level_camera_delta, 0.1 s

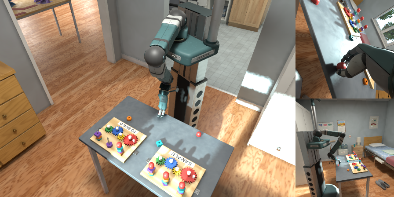R 68 992 941, -20 98 3, -13 0 -99, 25, tips 15 22 125, 21 64 125, 4 61 126. Base. Camera 1020, -1 67 74, 100 2 0

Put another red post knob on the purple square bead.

R486480493500505500483t501511497i500496499m500499498 B500500500
